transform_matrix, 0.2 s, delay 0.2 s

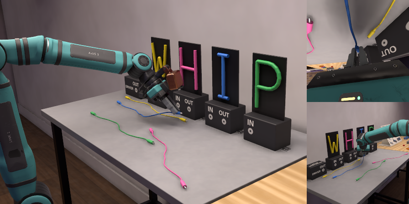R 638 -69 64, 47 -44 -77, 68 73 0, 10. Camera 108 -1462 579, 29 91 -30, 94 -32 -6
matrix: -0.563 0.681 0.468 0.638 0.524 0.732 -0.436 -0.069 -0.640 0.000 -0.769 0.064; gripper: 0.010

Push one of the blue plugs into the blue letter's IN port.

matrix: -0.715 0.371 0.593 0.648 0.284 0.929 -0.239 -0.113 -0.639 -0.003 -0.769 0.069; gripper: 0.000
